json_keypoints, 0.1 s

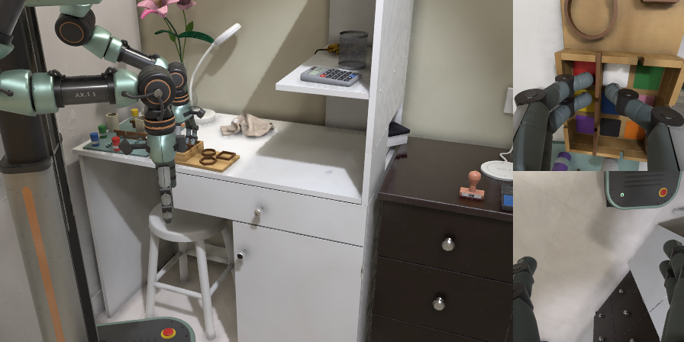R 203 -260 942, 0 0 -100, 0 100 0, 126, tips 0 -75 146, 12 74 147, -12 74 147. L 257 393 791, 8 8 -99, -57 -82 -11, 12, tips 0 15 145, 12 -14 146, -12 -14 146. Base. Camera 245 -1255 1462, 13 89 -43, 99 -15 -2
{"right": {"points": [203.5, -260.1, 1061.7, 203.4, -333.2, 941.8, 203.5, -187.1, 941.7], "thumb": [0.0, -74.9, 145.6], "index": [11.5, 73.6, 146.7], "middle": [-11.5, 73.6, 146.7]}, "left": {"points": [247.5, 382.5, 910.1, 247.5, 379.6, 789.0, 265.6, 405.6, 792.6], "thumb": [0.0, 15.2, 145.0], "index": [11.5, -13.6, 146.3], "middle": [-11.5, -14.0, 146.1]}, "base": [0.0, 0.0, 0.000]}

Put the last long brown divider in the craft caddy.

{"right": {"points": [203.2, -260.1, 1061.7, 203.2, -333.3, 941.8, 203.3, -187.2, 941.6]}, "left": {"points": [241.9, 386.4, 925.4, 242.1, 383.8, 804.5, 259.4, 409.1, 807.9], "thumb": [0.0, 14.2, 145.0], "index": [11.5, -12.6, 146.3], "middle": [-11.5, -13.0, 146.1]}}
